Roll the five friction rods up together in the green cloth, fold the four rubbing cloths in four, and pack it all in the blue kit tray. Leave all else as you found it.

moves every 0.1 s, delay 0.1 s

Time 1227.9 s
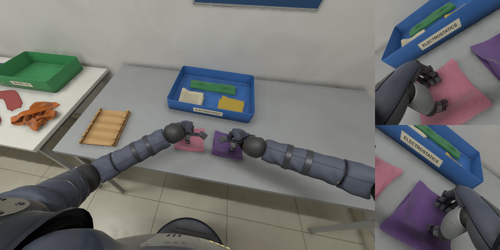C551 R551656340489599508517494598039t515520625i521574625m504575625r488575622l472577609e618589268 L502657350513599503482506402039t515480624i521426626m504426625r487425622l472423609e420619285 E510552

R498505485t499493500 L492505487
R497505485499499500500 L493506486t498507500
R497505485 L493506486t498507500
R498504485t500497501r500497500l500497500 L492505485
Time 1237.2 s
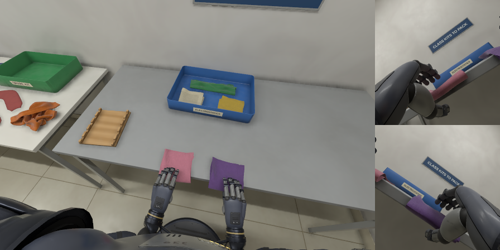C552 R540661295504547588501412547059t515510625i521584626m504584625r488585622l473587609e606618235 L487661304527546584486589456059t515490624i521416626m504416625r487415622l473414609e402621238 E510552

R502498512t500503500i500497500m500497500r500497500l500497500 L502498513t500497500i500503500m500503500r500503500l500503500
R501498508t500505500m500499500r500494500l500494500 L501498507t500495500i500501500m500501500
R501497502t500503500i500497500m500497500r500497500l500498500 L500498501t500497500i500502500m500503500r500503500
R500497498t500502500m500499500r500495500l500495500 L499497498t500497500m500502500r500504500l500503500
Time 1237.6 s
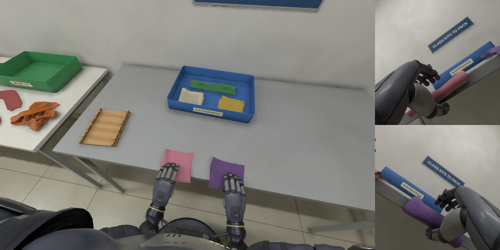C552 R540660298504547588501412547052t515514625i521581626m504582625r488580622l473581610e606617236 L488660307527547584486589456053t515487624i521418626m504418626r487418622l473417609e402621239 E510552

R499497497t500508499i500495499m500497499r500496500 L499496498t500492499i500505499m500504499r500506500l500505500
R499497498t500504500i500495500m500495500 L500497499t500496500i500505500m500505500
R500497499t500504500i500495500r500496500l500497500 L500497499t500496500i500505500m500505500r500505500l500504500
R500498499t500503500i500496500m500496500l500497500 L499498498t500497500i500505500m500505500l500504500
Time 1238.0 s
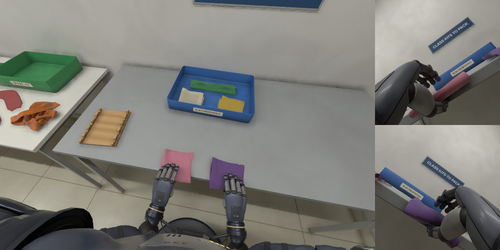C552 R540659297504547588501412547042t515518624i521575625m504577625r488575622l473577610e607617236 L488659306527546584486589456043t515481624i521424626m504424625r487425622l473422609e402621239 E510552

R500498498t500504500i500495500m500495500r500495500l500497500 L499499498t500498500i500502500m500501500r500504500l500505500
R500498497t500504500i500496500m500495500l500497500 L499499498t500492499i500504499m500502499r500504500l500505500
R500499497t500504500i500496500m500496500r500495500l500496500 L499498497t500497500i500505500m500505500r500505500l500504500
R500499498t500504500i500496500m500495500l500496500 Lt500497500r500504500l500504500
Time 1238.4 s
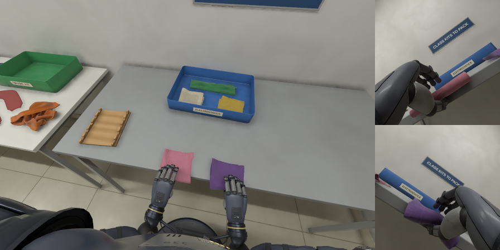C552 R540659296504547588501412547033t515523624i521570625m504571625r488570622l472573610e607617236 L487658306527546584486589456032t515476624i521429625m504428625r487430622l472428609e401621239 E510552

R500499498t500504500i500495500m500495500r500495500l500496500 L500499498t500498501i500504501m500504501r500505500l500505500
R500499498t500504500m500495500l500496500 L500499498i500505500m500505500
R500500498t499504500i500496500m500495500r500496499l500495500 L499500498t500497500i500506500m500505500r500504500l500504500
R500501498t499505500i500497500m500496500 L499501498t500495500m500505500
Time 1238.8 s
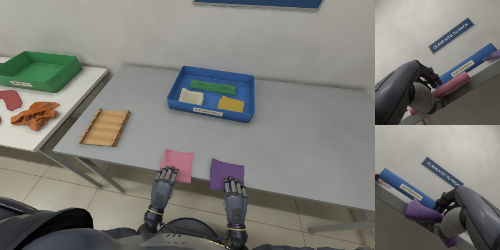C552 R540658295504547588501412547022t515527624i521565625m504565625r488565622l472567610e607617235 L487658305527546584486589456024t516474625i521435626m504434625r487435622l472433609e401620238 E510552

R500501498t500505499m500499500r500495500l500494500 Lt500496499i500502499m500501499r500505500l500505500
R500501498t501512497i500494498m500497499r500495500l500494500 L500501498t500490498i500505499m500502499r500505500l500505500
R500501498t502518494i499490497m500495498r500495500 L500501498t499498500i500501500m500501500r500502500l500502500
Rt502516494i499491497 Lt500495499i500503500m500502500r500502500l500502500
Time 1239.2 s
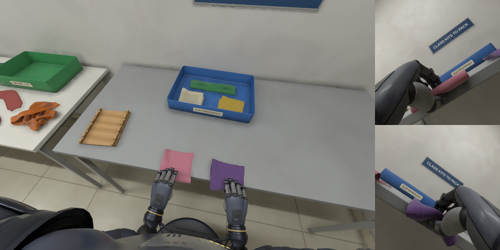C552 R540659295504547588501412547005t516540622i521558624m504561624r488559621l472561610e607617235 L487659304527546584486589456012t515466623i521440625m504437625r487440622l472438609e401620238 E510552

Rt501510496i500494498m500497499r500498500l500498500 Lt500501501i500500501r500499500l500499500
Ri500493498m500498500r500498500 Lt500498500i500501500r500503500l500502500
Rt501509497m500497500 Lt501491497i500505498m500502499l500503500
Rt501510497i500492498r500498500l500499500 Lt502483494i500510497m500505499r500504500
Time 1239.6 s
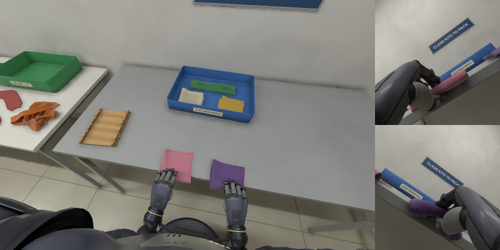C552 R540659295504547588501412547002t516541621i521558624m504559624r488558622l472559610e607617235 L487659304527546584486589456008t516463623i521442625m504439624r487442622l472440609e401620238 E510552

Rm500497499r500497500l500498500 Lt501485494i500509497
Rt501511496i499491497m500496499 Lt501489496m500503499l501501500
Rt501512496i499490497r500497499l500498500 Lt501489496i499508497m500503499l501502500
Lr500501500
Rt501513495m500496499 Lt501488495
Ri499489497r500497500l500498500 Li500509497r500501500
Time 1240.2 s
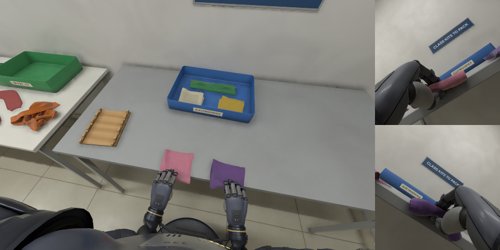C552 R540659295504547588501412547002t516540623i520558626m504557625r487555622l472555610e607617235 L487659304527546584486589456001t516458622i521443625m504442624r487445622l473444609e401620238 E510552

Rm500495498 Ll500501500
Rt501514494 Lm500503499
Ri500488495r501497499 Lr500501500
Rt502515494 Lt501487495
Ri500489496l500499500
hold
R500499500 L500499500i499510497
R500493500e504497504 L500492501499500501500
R500485502498500501500 L500485502497500501500r500501500l500501500
R501478504497500501500 L500478504496500501500m500503499
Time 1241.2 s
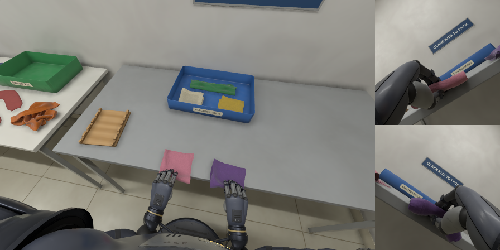C552 R540656295504547588501412547001t516540623i521557625m504556624r488554622l472553610e609616236 L487656304527548584485588455000t516459622i521444625m504443624r487446622l473444609e399619238 E510552

R502473506496500501500 L500473506496500501500
R502471508495500501500 L501471508495500501500
R502471510494500502500 L502472511494501501500
R502473513494501502500 L503473514494501501500
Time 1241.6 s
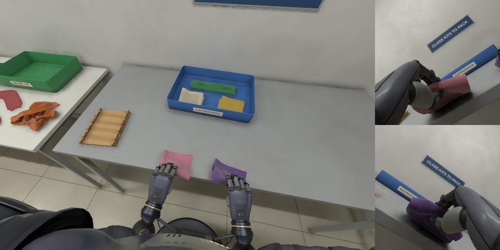C552 R541645297503554584503416554001t516540623i521557625m504556624r488553622l472553610e615611236 L487645307526554580484584448000t516459622i521444625m504443624r487447622l473445609e395616238 E510552

R503475516494501501500e509488509 L503474516494500501500
R503476518494500501500e509488512 L502476518494500501500e498499511
R504476519494500501500e508489511 L503477519494501501500e499500515
R503477520494501502500e506490510 L504478520493501501500e501501516
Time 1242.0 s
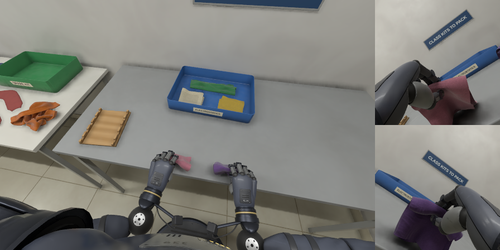C552 R542635304502562579505421562001t516540623i521557625m504556624r488553622l472553610e618606240 L488635314526562574482578441000t516459622i521444625m504443624r487447622l473445609e394615242 E510552

R504478520494501502500e505490512 L503478520493500501500r500501500e503502518
R504479520494501501500 L503479521494500501500
R504480521494500501500t501515494 L504480522494501501500
R504480523494500501500 L504480522494501501500
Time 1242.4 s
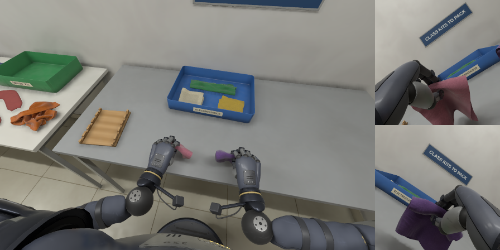C552 R543625313502569573507428568001t516540623i521557625m504556624r488553622l472553610e621601246 L490625323525569567480572433000t516459622i521444625m504443624r487447622l473445609e395616251 E510552

R504480523494501501500 L503481522494501501500
R504480523494501502500 L503481523494501501500
R505481523495501502500e502486518 L503482524494501501500
R505483524495501501500 L504483524494501501500
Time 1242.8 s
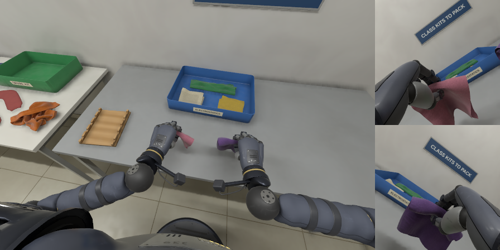C552 R545617323501575566509434575001t516540623i521557625m504556624r488553622l472553610e622596253 L491617333525575561478565428000t516459622i521444625m504443624r487447622l473445609e398616264 E510552

R505484525494501501500 L503484525494500502500
R505485525494501501500 L503485526494500502500e508491533
R505486526494501501500i499489496 L503486526495501501500e507489531
R505487527494500501500 L503487527495501501500i499510496e508489529
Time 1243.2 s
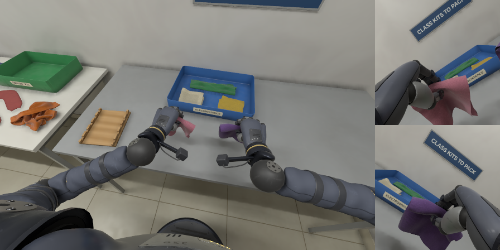C552 R547611333501581559511441580001t516540623i521557625m504556624r488553622l472553610e621591260 L492611343524581553476558422000t516459622i521444625m504443624r487447622l473445609e402612278 E510552

R505489527494500502500 L503490527494501501500e510490527
R506491528495501502500 L504492528494500501500e510490525
R506493528495501501500 L504494529494500501500
R506495528495500501500 L504495529495500501500
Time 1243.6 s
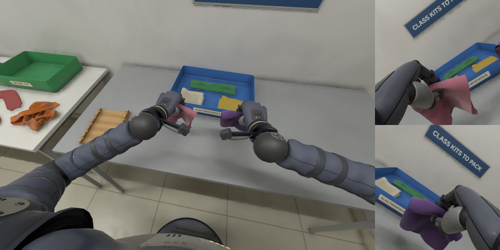C552 R549606345499585552513449585001t516540623i521557625m504556624r488553622l472553610e620586266 L494607355523586546475551418000t516459622i521444625m504443624r487447622l473445609e406608289 E510552

R505496528496500501500 L503496529496501501500
R505497528497501501500e495491514 L503497529497501501500
R506497529497501501500 L503497529497500501500
R506497529496500501500 L504497529496500501500
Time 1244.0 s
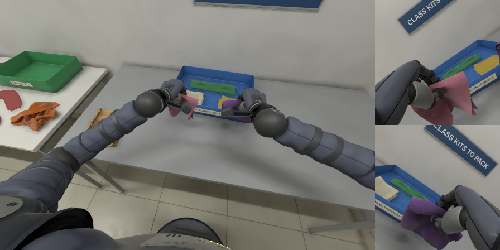C552 R552605358498589546514454588001t516540623i521557625m504556624r488553622l472553610e618582272 L495605368522589540473545415000t516459622i521444625m504444624r487448622l473445609e411604297 E510552

R506497529496500501500 L504497529496500501500
R506497529497500501500 L504498529497500500500t501486495
R505498527497500501500 L503499527497500500500
R503499520 L502499521m501503499
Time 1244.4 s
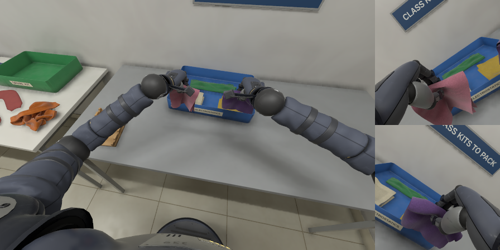C552 R554604370497591541515460590001t516540623i521557625m504556624r488553622l472553610e614580278 L497605381521591535472539412000t516458622i521444625m504444624r487448622l473445609e416600304 E510552

R503499513499501500500 L501499514499500501500l500501500
R502499506 L501499506t501486494
R501499501500500500500 L500499501500500500500m500504499
R500500499
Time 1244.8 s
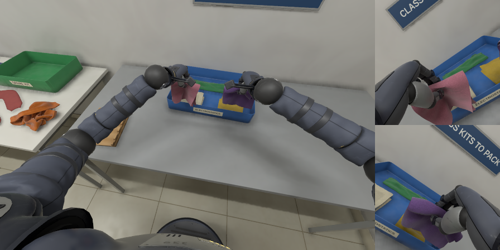C552 R555604375497592539516462591001t516540623i521557625m504556624r488553622l472553610e613579279 L497604386520592533472537412000t516458623i521443625m505443624r487448622l473446609e419599306 E510552

hold
Li499511496r500501500
hold
hold
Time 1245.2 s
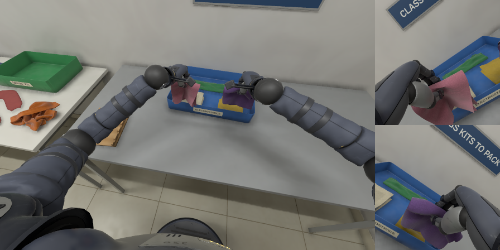C552 R555604375497592539515462591001t516540623i521557625m504556624r488553622l472553610e613580279 L497604386520592533472538412000t516458623i520443625m504444624r487448622l473446609e418599306 E510552

hold
hold
hold
hold
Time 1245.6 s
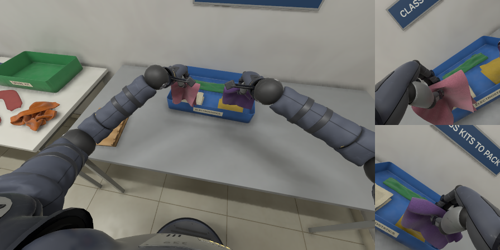C552 R555604375497592539515461591001t516540623i521557625m504556624r488553622l472553610e613580280 L497604386520592533472538412000t516458623i520443625m504444624r487449622l473446609e418599306 E510552

hold
hold
hold
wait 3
B502500500
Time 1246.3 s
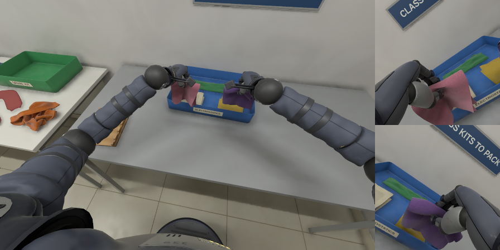C552 R555604375497592539515462591001t516540623i521557625m504556624r488553622l472553610e613580279 L497604386520592533472538412000t516458623i520443625m504444624r487449622l473446609e418599306 E510552

B511500500
B526500500
B540500500
B549500500
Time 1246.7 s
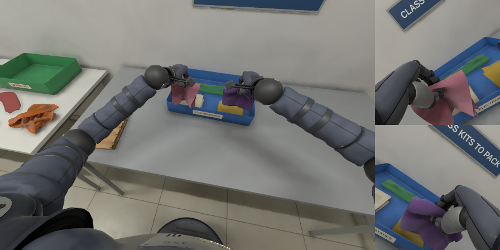C551 R555603376497592540515461591001t516540623i521557625m504556624r488553622l472553610e613580281 L497604386520592534472538412000t516458623i520443625m504444624r487449622l473446609e419599308 E510552

B552500500
B549500500
R499498497500500500500 B540500500
B527500500
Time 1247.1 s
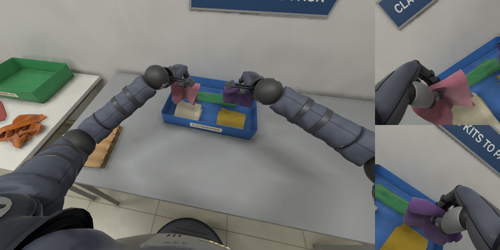C552 R555605375497592539515462591001t516540623i521557625m504556624r488553622l472553610e613579278 L497605385520592533472537412000t516458623i520443625m504444624r487449622l473446609e418599304 E510552

B512500500
hold
hold
hold
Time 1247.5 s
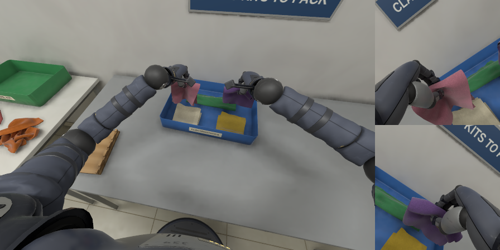C552 R555604375497592539515462591001t516540623i521557625m504556624r488553622l472553610e613580280 L497604386520592533472538412000t516458623i520443625m504444624r487449622l473446609e418599306 E510552

hold
hold
hold
hold
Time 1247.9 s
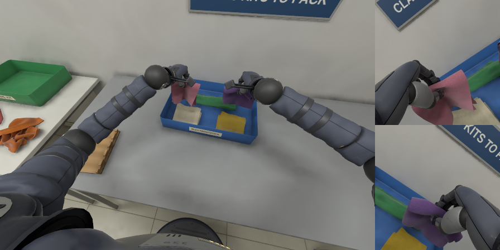C552 R555604375497592539515462591001t516540623i521557625m504556624r488553622l472553610e613580279 L497605386520592533472538412000t516458623i520443625m504444624r487449622l473446609e418599305 E510552

hold
hold
hold
hold
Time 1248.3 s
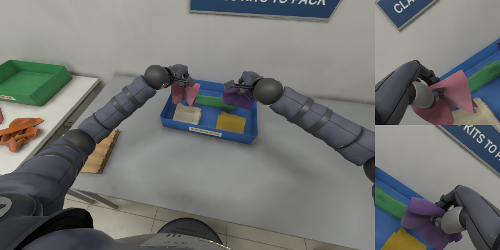C552 R555604375497592539515462591001t516540623i521557625m504556624r488553622l472553610e613580280 L497604386520592533472538412000t516458623i520443625m504444624r487449622l473446609e418599306 E510552

hold
hold
hold
hold
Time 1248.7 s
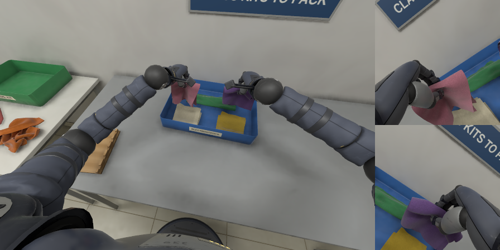C552 R555604375497592539515462591001t516540623i521557625m504556624r488553622l472553610e613580280 L497604386520592533472538412000t516458623i520443625m504444624r487449622l473446609e418599306 E510552

hold
hold
hold
hold
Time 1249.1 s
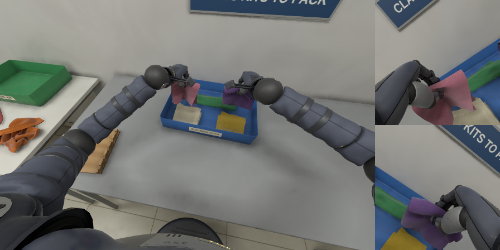C552 R555604375497592539515462591001t516540623i521557625m504556624r488553622l472553610e613580280 L497604386520592533472538412000t516458623i520443625m504444624r487449622l473446609e418599306 E510552

hold
hold
hold
hold
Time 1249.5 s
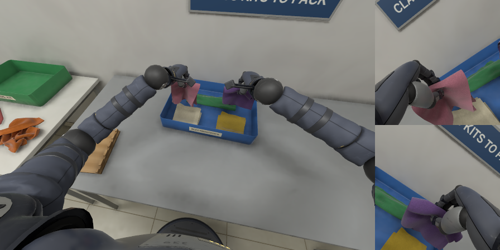C552 R555604375497592539515462591001t516540623i521557625m504556624r488553622l472553610e613580280 L497604386520592533472538412000t516458623i520443625m504444624r487449622l473446609e418599306 E510552

hold
hold
hold
hold
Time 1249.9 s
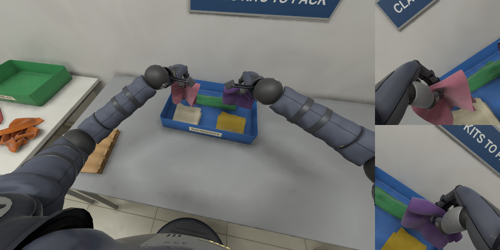C552 R555604375497592539515462591001t516540623i521557625m504556624r488553622l472553610e613580280 L497604386520592533472538412000t516458623i520443625m504444624r487449622l473446609e418599306 E510552

hold
hold
hold
R501500503 L501500504
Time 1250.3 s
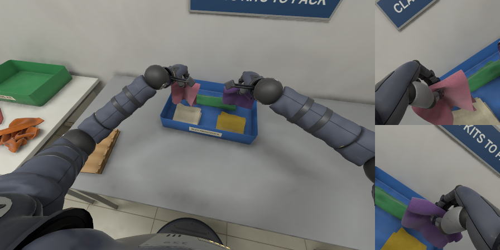C552 R555604375497592539515462591001t516540623i521557625m504556624r488553622l472553610e613580280 L497604386520592533472538412000t516458623i520443625m504444624r487449622l473446609e418599306 E510552

R503500507499500500500 L503500509499500500500
R504500511498500501500 L505500513498500500500
R505500513498500501500 L506500515498500501500
R505501514498500500500 L506501516498500501500
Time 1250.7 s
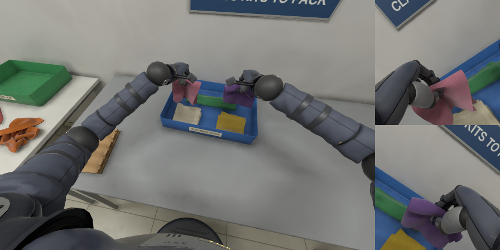C552 R557604379496593537516464592001t516540623i521557625m504556624r488553622l472553610e612579281 L499605391520593531472535411000t516458623i520443625m504444624r487449622l473446609e422597309 E510552

R505501513498500500500 L505501516498500500500
R505501513498500501500 L505501516498500500500
R505502514498500501500 L505501516498500501500
R504503515498500500500 L505502516498500501500
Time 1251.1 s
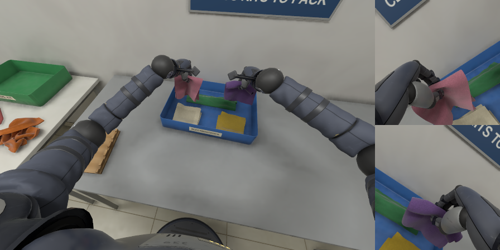C552 R559605385495594534516467593001t516540623i521557625m504556624r488553622l472553610e609578284 L501605398519594527471532410000t516458623i520443625m504444624r487449622l473446609e428594312 E510552

R505503515498500500500 L504502517498500500500
R504503515498500501500 L504503516498500500500
R504503515498500501500 L504502516
R504504514498500500500 L505504516498500501500
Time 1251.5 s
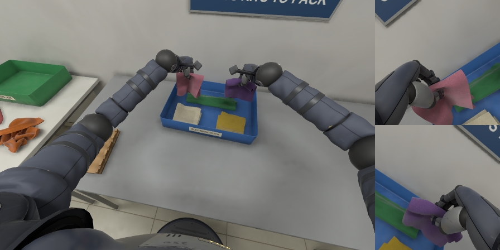C552 R560607392494595531516471594001t516540623i521557625m504556624r488553622l472553610e605577287 L503607405519595525471529409000t516458623i520443625m504444624r487449622l473446609e433591315 E510552

R504505514498500500500 L504505516498500501500
R504507515498500501500e491494509 L504507514498500500500
R504508515498500501500e490495509 L504507514498500500500
R503508514498500500500 L502509514
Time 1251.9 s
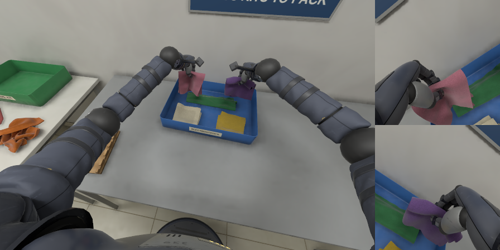C552 R562610398494596527516474595001t516540623i521557625m504556624r488553622l472553610e601575291 L505610412518596521471525408000t516458623i520443625m504444624r487449622l473446609e439588318 E510552

R502510512498500500500 L503509513499500501500
R503511511498501501500 L502512511498500501500
R503513510 L503513509498500500500
R502514508499500500500 L502515507
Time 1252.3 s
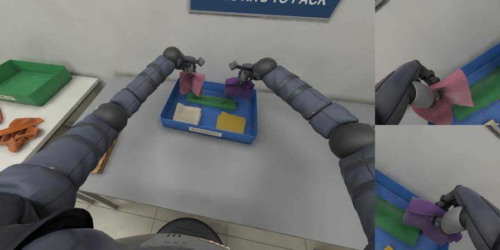C552 R563615403493597524517477596001t516540623i521557625m504556624r488553622l472553610e596576294 L506615417517597518471523407000t516458623i520443625m504444624r487449622l473446609e445585320 E510552

R501515504499500500500 L501515504499500500500
R500515499499500500500 L499515499499500501500
R499514494499500500500 L499513494499500501500
R497510489499500500500 L498510489
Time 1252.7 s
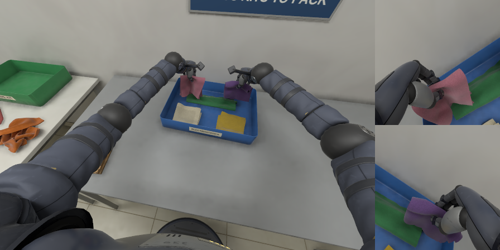C552 R563622403493597523517479596001t516540623i521557625m504556624r488553622l472553610e594578294 L506622416516597517470521407000t516458623i520443625m504444624r487449622l473446609e447587319 E510552

R497506486 L497506487499500500500
R498504490 L497504490
hold
hold
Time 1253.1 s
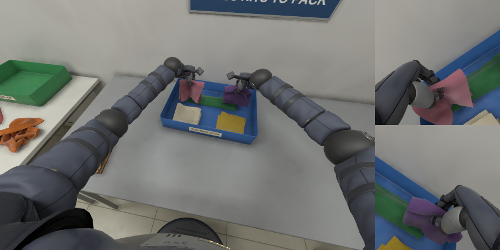C552 R562623400493597522517479596001t516540623i521557625m504555624r488553622l472553610e597580292 L505623413516597516470520407000t516458623i520443625m504444624r487449622l473446609e444590318 E510552

hold
hold
hold
R498502493499500500500 L498502493
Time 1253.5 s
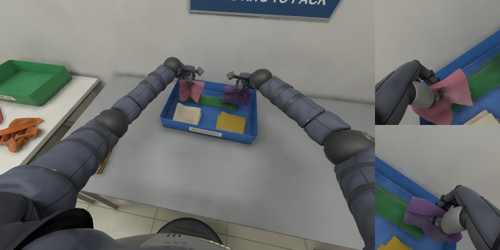C552 R562624400493597522517479596001t516540623i521557625m504555624r488553622l472553610e597580292 L505623413516597516470520407000t516458623i520443625m504444624r487449622l473446609e444590317 E510552

R497505487 L497505487
R497507485 L495508485
R496508485 L496508485499500500500e486508494
R496508485e509504492 L496508485
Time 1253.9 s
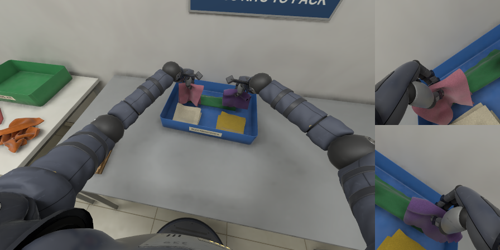C552 R561626394493597521517480597001t516540623i521557625m504555624r488553622l472553610e600582289 L504626407516597515470520407000t516458623i520443625m504444624r487449622l473446609e438594315 E510552

R496509485e509503492 L497508486
R497509486 L496508486
R496508486 L496509485500500500500
R496508485 L496509485
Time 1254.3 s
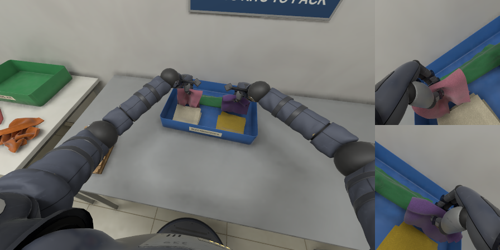C552 R559630388493597521517480597001t516540623i521557625m504555624r488553622l472553610e603584286 L502630401516597515471520406000t516458623i520443625m504444624r487449622l473446609e433598311 E510552

R496509485 L497509486
R497510486 L497509486501500500500
R497510487501500500500 L496510487
R497510487 L497511487501500499500
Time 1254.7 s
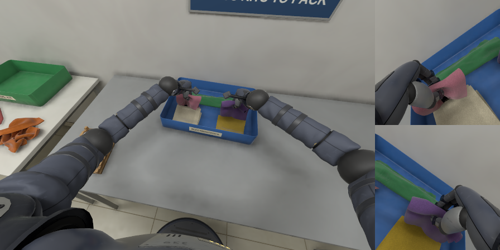C552 R558634382493597522517479596001t516540623i521557625m504555624r488553622l472553610e606588282 L500634395516597516471521407000t516458623i520443625m504444624r487449622l473446609e429603307 E510552

R496510487501500500500 L497510487501500499500
R497510487502500500500 L496510487501500500500
R497511486 L496510487501500500500
R497511487 L497511486
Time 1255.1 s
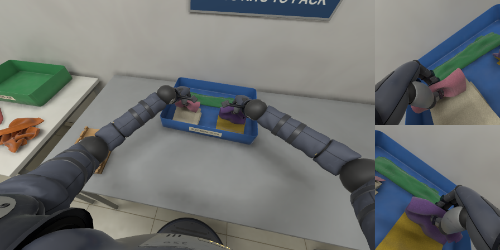C552 R557639376493597524517477596001t516540623i521557625m504556624r488553622l472553610e607592278 L499639389517597518471522407000t516458623i520443625m504444624r487449622l473446609e426607302 E510552

R496510487501500500500 L497510486501500500500
R496510487 L497510487
R497510486 L497510487501500500500
R497510486500500499500e504504492 L497510487
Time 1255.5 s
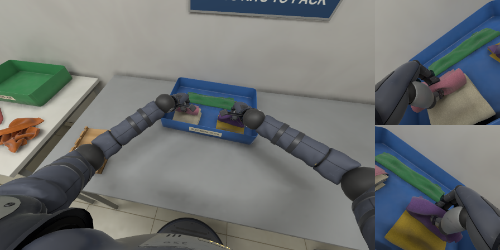C552 R555643370493597525517476596001t516540623i521557625m504555624r488553622l472553610e608595274 L498643383517597519471524407000t516458623i520443625m504444624r487449622l473446609e423610298 E510552

R497510487e503503494 L497510487
R497508490 L497508490
R498505494501500500500 L498505494
R499502497 L499502497500500499500
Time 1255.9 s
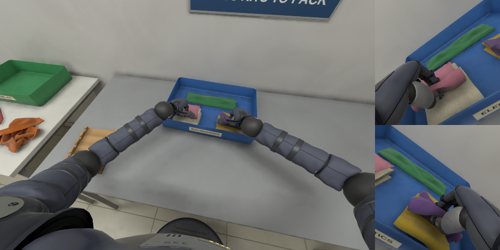C552 R554647366494596526517475595001t516540623i521557625m504555624r488553622l472553610e609596272 L497647379517597520471524407000t516458623i520443625m504444624r487448622l473446609e420612294 E510552

hold
hold
hold
R500501500498500501500 L500501500499500501500t501487495
R500501500496500501500t501514495 L500502499497500501500t501489496i500510497m500503499
